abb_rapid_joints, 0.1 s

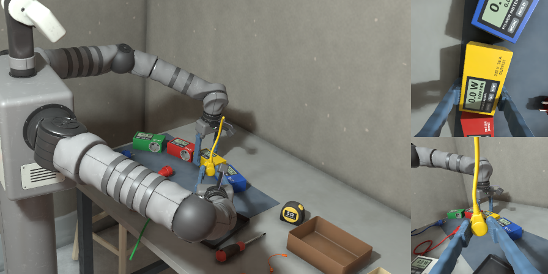R joints 78 64 -115 110 -127 -34 -149, 517 -124 168, 41 91 -6, 91 -41 0, 27. L joints 88 14 -115 52 -105 88 -67, 669 169 30, -2 11 -99, -98 -20 0, 59. Camera -301 -1463 1089, 45 77 -46, 88 -48 6
T_ROB_R: MoveAbsJ [78.0,63.7,-114.6,110.0,-126.9,-34.4,-148.7], vmax, fine, tool0;
T_ROB_R: g_MoveTo 27.1;
T_ROB_L: MoveAbsJ [88.3,13.8,-115.2,52.0,-105.1,87.7,-66.7], vmax, fine, tool0;
T_ROB_L: g_MoveTo 58.6;

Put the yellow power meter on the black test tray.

T_ROB_R: g_MoveTo 0.2;
T_ROB_L: MoveAbsJ [91.9,15.0,-115.2,54.8,-104.7,90.5,-67.0], vmax, fine, tool0;
T_ROB_L: g_MoveTo 48.7;
